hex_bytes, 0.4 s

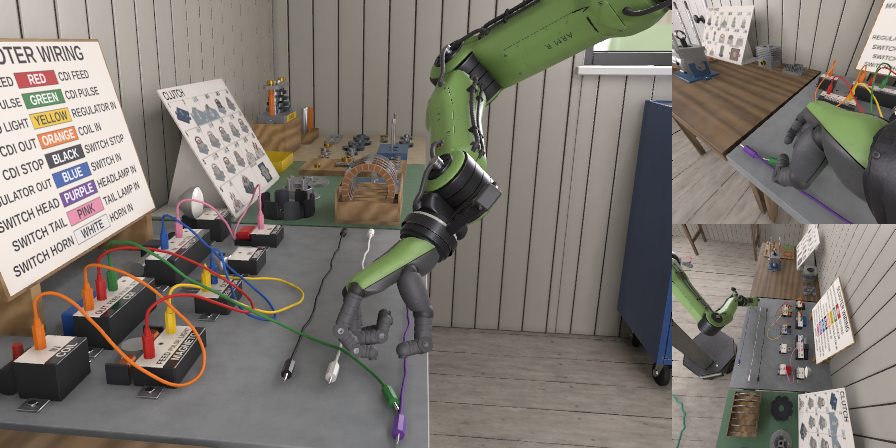R 53 319 583, 6 86 -51, -99 -3 -15, 9, tips 17 29 105, 18 63 106, 6 43 74, -10 41 66. Base. Camera 358, 0 28 96, 100 0 0

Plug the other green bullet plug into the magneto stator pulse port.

7BF8028A27E28287EEE2E80080080080081C80F8077FF80D8007F980D800800800
